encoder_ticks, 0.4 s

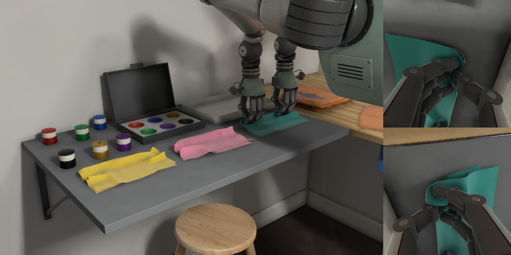R joints 105 34 -124 107 -63 7 -19, 484 -192 24, -6 0 -100, -100 1 6, 0, tips 0 -11 145, 23 -10 142, 0 5 148, -23 -6 143. L joints 102 -1 -120 86 -60 17 -3, 493 -40 24, -6 -1 -100, 100 -1 -6, 0, tips 0 13 145, 23 6 141, 0 -5 147, -23 5 143. Torso joints 688. Base. Camera -402 887 479, 75 -56 -35, -60 -80 -1
3240,2435,636,3269,1332,2130,1833,0,0,-11,145,23,-10,142,0,5,148,-23,-6,143,3204,2041,686,3032,1361,2239,2015,0,0,13,145,23,6,141,0,-5,147,-23,5,143,688,0,0,2048

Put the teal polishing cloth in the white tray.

3274,2449,652,3305,1308,2139,1851,0,0,12,132,23,-12,140,0,-13,140,-23,-11,140,3243,2052,702,3082,1352,2240,2054,0,0,-11,132,23,6,141,0,12,140,-23,10,140,689,0,0,2048
